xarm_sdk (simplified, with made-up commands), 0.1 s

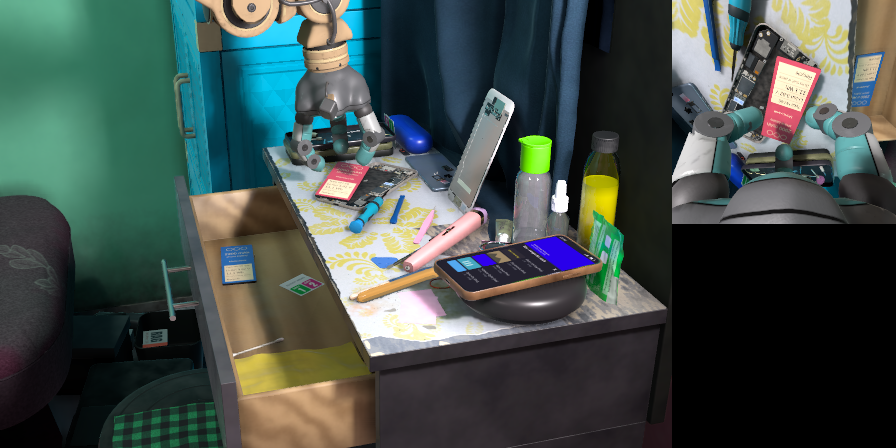R 427 615 801, 9 7 -99, -99 -14 -10, 52, tips 0 -36 119, 32 18 120, -31 18 120. Camera 1159 -273 1224, -58 70 -42, 77 63 -3
arm.set_servo_cartesian([427.1, 615.3, 800.8, -174.5, 3.5, -81.7])
arm.set_gripper_position(331)
arm.move_thumb(0.0, -36.0, 119.3)
arm.move_index(31.6, 18.2, 119.7)
arm.move_middle(-31.5, 18.2, 119.7)

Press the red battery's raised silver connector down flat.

arm.set_servo_cartesian([419.9, 610.4, 796.1, -172.5, 1.6, -73.5])
arm.set_gripper_position(330)
arm.move_index(31.9, 17.9, 119.7)
arm.move_middle(-31.1, 18.1, 119.7)
